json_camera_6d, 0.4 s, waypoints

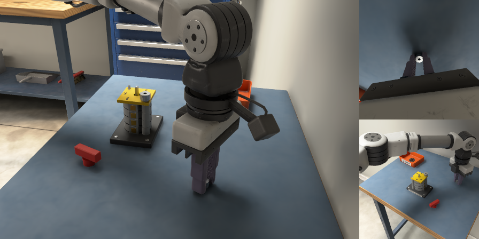R 37 93 460, -2 87 49, -57 39 -72, 18. Camera 322, 3 -87 -49
{"arm": {"position": [0.037, 0.093, 0.460], "rotation": [0.824, 0.296, -0.483, -0.566, 0.394, -0.724], "gripper": 0.018}}

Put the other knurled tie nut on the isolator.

{"arm": {"position": [0.037, 0.071, 0.451], "rotation": [0.870, 0.261, -0.418, -0.492, 0.419, -0.763], "gripper": 0.000}}
